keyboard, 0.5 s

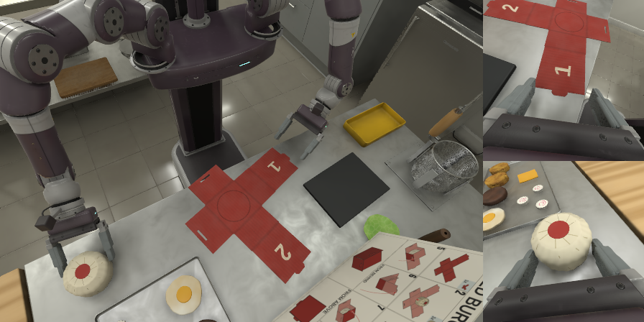R -326 686 119, 29 58 -76, -93 0 -36, 94. L 197 667 466, -53 67 -53, -71 -1 70, 94. Base. Camera 714, 5 85 52, 100 -6 0

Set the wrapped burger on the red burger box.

R> a1 r6 w2 x12
